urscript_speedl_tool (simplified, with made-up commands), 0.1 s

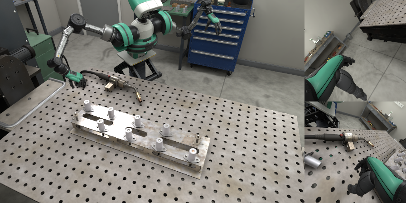R -470 811 1112, -10 99 7, 98 8 17, 32, tips 15 14 124, 15 80 126, 6 43 75, -10 40 66, -22 40 59. L 480 686 1692, 0 100 0, -68 0 73, 96, tips 15 12 123, 21 -106 124, 4 -106 125, -13 -107 122, -28 -104 102. Base. Camera 916, 0 64 77, 100 0 0

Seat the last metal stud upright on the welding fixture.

right: speedl(in_tool([0.121, -0.007, 0.012, -0.02, 0.72, -0.03]), a=5)
right: rq_move(169)
right: set_thumb([0.000, 0.000, 0.000])
right: set_index([0.000, 0.000, 0.000])
right: set_middle([0.000, 0.000, 0.000])
right: set_ring([0.000, 0.000, 0.000])
right: set_little([0.000, 0.000, 0.000])
left: speedl(in_tool([0.000, 0.000, 0.000, 0.00, 0.00, 0.00]), a=5)
left: rq_move(0)
left: set_thumb([0.000, 0.000, 0.000])
left: set_index([0.000, 0.000, 0.000])
left: set_middle([0.000, 0.000, 0.000])
left: set_ring([0.000, 0.000, 0.000])
left: set_little([0.000, 0.000, 0.000])
set_base([0.000, 0.000, 0.00])
